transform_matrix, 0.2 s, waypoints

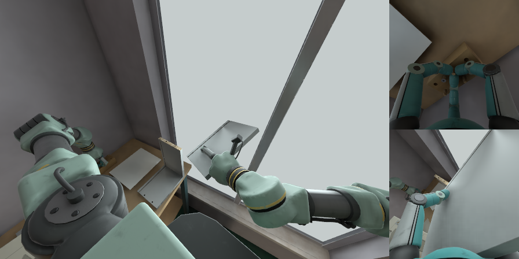R 357 217 1150, 39 82 -41, 30 -54 -79, 7, tips 0 -18 146, 3 8 141, -5 7 143. L 106 795 849, 0 0 -100, -99 11 0, 6, tips 0 10 133, 10 -6 133, -10 -6 133. Base. Head 39 39. Camera 91 59 1510, 61 49 -63, 63 -78 0
right matrix: 0.868 0.301 0.394 0.357 -0.186 -0.538 0.822 0.217 0.460 -0.787 -0.411 1.150; gripper: 0.007; thumb: 0.000 -0.018 0.146; index: 0.003 0.008 0.141; middle: -0.005 0.007 0.143
left matrix: -0.110 -0.994 0.005 0.106 -0.994 0.110 0.004 0.795 -0.004 -0.004 -1.000 0.849; gripper: 0.006; thumb: 0.000 0.010 0.133; index: 0.010 -0.006 0.133; middle: -0.010 -0.006 0.133
base: 0.000 0.000 0.000
head: 0.681 0.674

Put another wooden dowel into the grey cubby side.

right matrix: 0.866 0.305 0.395 0.357 -0.185 -0.540 0.821 0.216 0.464 -0.785 -0.411 1.151; gripper: 0.046; thumb: -0.001 0.020 0.119; index: -0.031 -0.018 0.089; middle: 0.033 -0.018 0.094
left matrix: -0.110 -0.994 0.005 0.106 -0.994 0.110 0.003 0.795 -0.004 -0.004 -1.000 0.849; gripper: 0.000; thumb: 0.000 0.010 0.132; index: 0.009 -0.006 0.133; middle: -0.009 -0.006 0.133
